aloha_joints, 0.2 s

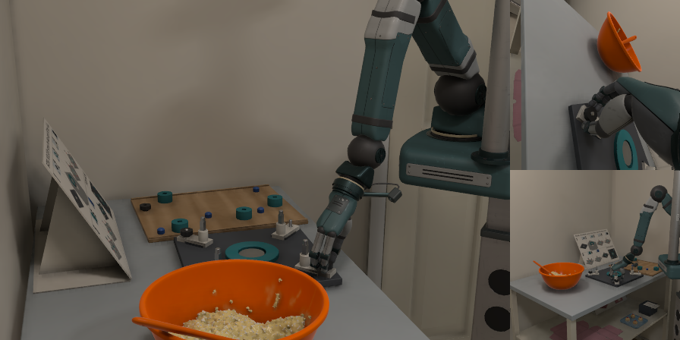R joints -73 36 131 -26 -16, 191 443 45, 17 0 -98, 8 100 1, 31, tips 15 24 124, 24 70 125, 7 69 125. Torso joints 712. Base. Camera -313 1590 606, 48 -83 -28, -86 -50 0
[-1.272, 0.626, 2.294, -0.458, -0.280, 0.32, 0.015, 0.024, 0.124, 0.024, 0.070, 0.125, 0.007, 0.069, 0.125, 0.712, 0.000, 0.000, 0.000]

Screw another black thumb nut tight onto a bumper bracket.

[-1.285, 0.627, 2.306, -0.487, -0.432, 0.32, 0.015, 0.024, 0.124, 0.024, 0.070, 0.125, 0.007, 0.069, 0.125, 0.712, 0.000, 0.000, -0.001]
